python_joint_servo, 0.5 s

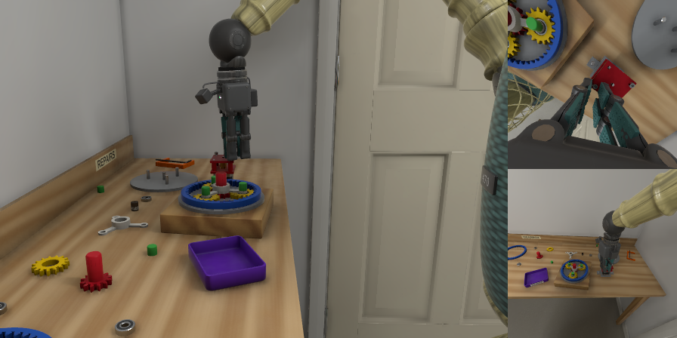R joints 150 29 18 118 -47 -52 8, 634 -259 95, -4 -3 -100, 50 -86 0, 14. Torso joints 494. Camera 392 642 295, 21 -94 -25, -98 -22 0
arm.servo_j([2.619, 0.509, 0.314, 2.055, -0.821, -0.904, 0.131])
arm.gripper.move(0.014)
torso.move(0.494)

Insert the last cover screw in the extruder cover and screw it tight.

arm.servo_j([2.581, 0.599, 0.397, 2.053, -0.958, -0.980, -0.305])
